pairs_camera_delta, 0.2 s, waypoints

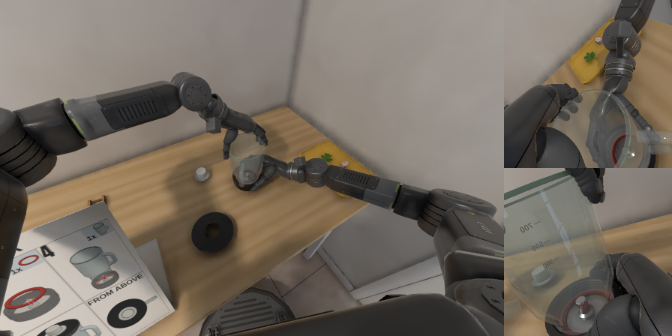R -10 29 659, -83 52 19, -39 -79 47, 93, tips 17 -4 125, 19 104 122, 4 105 125, -13 103 122, -28 101 104. L -25 -55 566, 2 66 75, -92 30 -24, 96, tips 19 9 123, 19 -115 118, 3 -110 125, -13 -104 122, -28 -103 103. Base. Head -10 49. Camera 544, 0 -65 -76

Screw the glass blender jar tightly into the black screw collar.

R: position x=-2 y=+0 z=+0 rotation rx=+0.3 ry=-0.2 rz=-1.9 grip=-15 thumb thumb_x=-5 thumb_y=+36 thumb_z=+1 index index_x=+3 index_y=-7 index_z=+2 middle middle_x=+0 middle_y=-22 middle_z=+0 ring ring_x=+0 ring_y=-5 ring_z=+1 little little_x=-1 little_y=+0 little_z=+0 | L: position x=+3 y=+6 z=+1 rotation rx=-0.6 ry=+4.9 rz=+5.7 grip=-4 thumb thumb_x=-11 thumb_y=-31 thumb_z=+1 index index_x=+1 index_y=+30 index_z=+8 middle middle_x=+3 middle_y=+23 middle_z=+2 ring ring_x=+4 ring_y=+5 ring_z=+1 little little_x=+0 little_y=-1 little_z=+0 | base forward=+0 left=+0 turn_left=+0.0 | head pan=-0.5 tilt=-0.1
